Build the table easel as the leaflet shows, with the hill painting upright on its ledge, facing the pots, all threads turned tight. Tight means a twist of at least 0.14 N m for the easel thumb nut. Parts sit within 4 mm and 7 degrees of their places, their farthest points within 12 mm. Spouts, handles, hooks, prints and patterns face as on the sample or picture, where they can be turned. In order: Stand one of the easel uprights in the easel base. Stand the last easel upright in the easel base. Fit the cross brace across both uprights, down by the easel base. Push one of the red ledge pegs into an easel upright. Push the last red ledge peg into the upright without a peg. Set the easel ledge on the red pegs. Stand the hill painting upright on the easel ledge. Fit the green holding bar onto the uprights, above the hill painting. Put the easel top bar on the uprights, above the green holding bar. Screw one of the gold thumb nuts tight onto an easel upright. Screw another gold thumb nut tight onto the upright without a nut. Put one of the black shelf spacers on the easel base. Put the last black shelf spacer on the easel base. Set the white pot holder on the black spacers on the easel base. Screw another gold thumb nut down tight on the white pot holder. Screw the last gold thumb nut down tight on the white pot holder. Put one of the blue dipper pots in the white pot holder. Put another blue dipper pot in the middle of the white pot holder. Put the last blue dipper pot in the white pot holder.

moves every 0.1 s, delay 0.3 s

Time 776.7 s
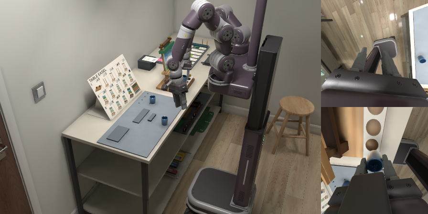C534 R548804793499600499599500485041e569682779 L530744607519596482442526577040e552628631

R511496534501510499500
R508497523501507500500
R504498511
hold
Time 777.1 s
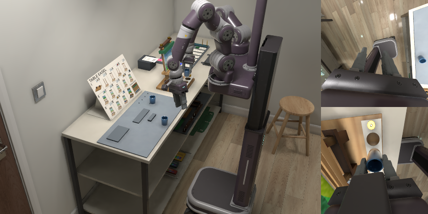C534 R554803812500600500594500466041e576684788 L530744607519596482442526577040e552628631

hold
hold
hold
R502507500
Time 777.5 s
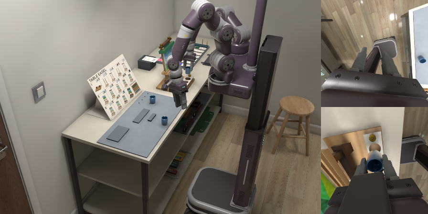C534 R555802816500600500592500461041e577684789 L530744607519596482442526577040e552628631

R502516500
R502520500
R502519500
R502515500
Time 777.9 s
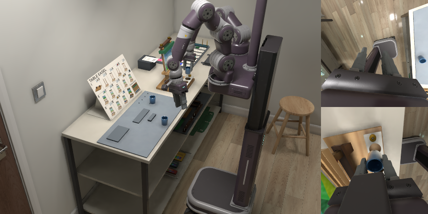C534 R555805816500600500592500462041e576687789 L530744607519596482442526577040e552628631

R501510500
hold
R501501499
hold
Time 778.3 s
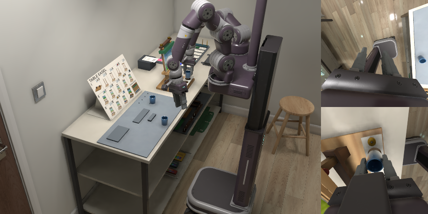C534 R556812817500600500592500462041e576694790 L530744607519596482442526577040e552628631

hold
hold
R500501500
R500503500
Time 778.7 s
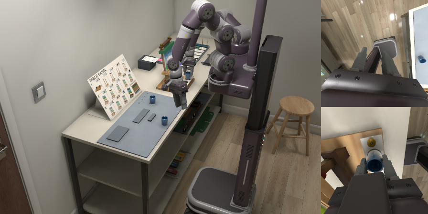C534 R556813817500600500592500462041e576694790 L530744607519596482442526577040e552628631

R501504500
R501504499
R501504499
R501504499
R501504500
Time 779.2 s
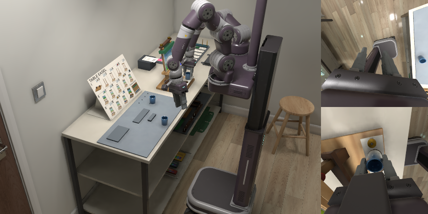C534 R556815817500600500592500462041e576696790 L530744607519596482442526577040e552628631

R500505500
R500505500
R501504499
R501504500
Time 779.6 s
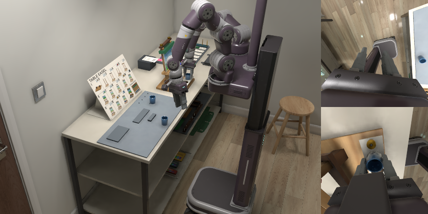C534 R556817817500600500592500462041e576699790 L530744607519596482442526577040e552628631

R501504499
R501504499
R501504500
R501499500
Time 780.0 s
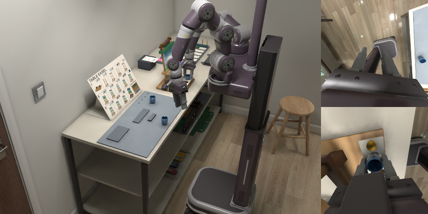C534 R556820817500600500592500462041e576701790 L530744607519596482442526577040e552628631

hold
hold
hold
R501499499
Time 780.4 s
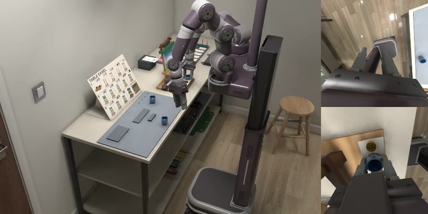C534 R556820817500600500592501462041e576701790 L530744607519596482442526577040e552628631

hold
R501499499500500500515
hold
hold
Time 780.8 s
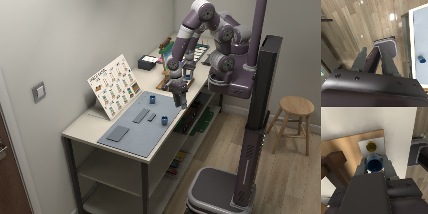C534 R556820817500600500592500462041e576701790 L530744607519596482442526577040e552628631

hold
R500497500
R500489500
R501480499
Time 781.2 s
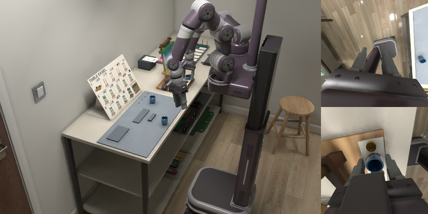C534 R556820817500600500592500462056e576701790 L530744607519596482442526577040e552628631

R504475498
R509473496
R519474491
R529475487
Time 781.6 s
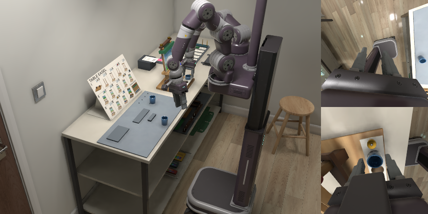C534 R556813816499600501592501462056e576694790 L530744607519596482442526577040e552628631

R533477485
R532479486
R525483489
R517489493
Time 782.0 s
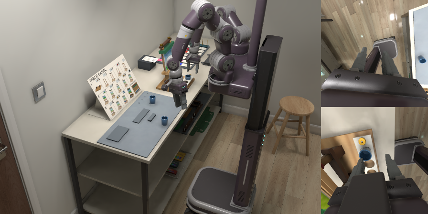C534 R566803812499600501592501462056e582680789 L530744607519596482442526577040e552628631

R509495496
hold
hold
hold
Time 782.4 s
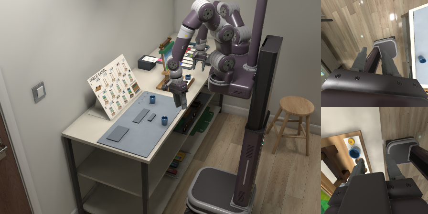C534 R574798809499600500592501462056e586674789 L530744607519596482442526577040e552628631

B501501500
B507508500
B517520500
B526531501
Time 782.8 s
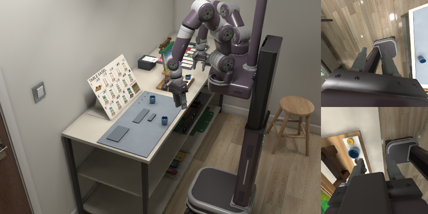C534 R574798809500600500592500462056e586674789 L530744607519596482442526577040e552628631

B530535501
B529533501
B522526500
B511513500
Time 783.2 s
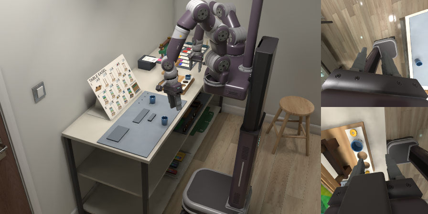C534 R561798802499600500592501462056e572674782 L517744600519596482442526577040e538629624

hold
hold
hold
hold
